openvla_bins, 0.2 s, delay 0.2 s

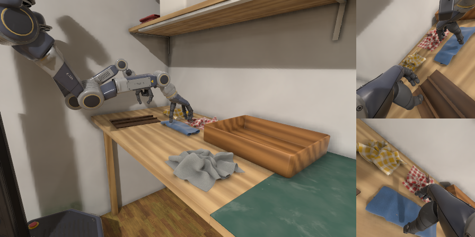R 6 1 978, -1 96 27, 81 -15 56, 85, tips 15 -3 125, 20 96 127, 4 97 125, -13 98 122, -28 98 106. L -196 -98 1109, 0 97 26, -94 9 -32, 30, tips 15 -24 124, 24 -69 126, 7 -69 125, -10 -40 66, -22 -39 59. Base. Camera 1070, 1 -96 -27

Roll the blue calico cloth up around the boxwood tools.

128 128 128 128 128 128 224 128 128 128 128 128 128 128 128 128 128 128 128 128 128 128 128 128 128 128 128 128 80 128 128 128 128 128 128 128 128 128 128 128 128 128 128 128 128 128 128
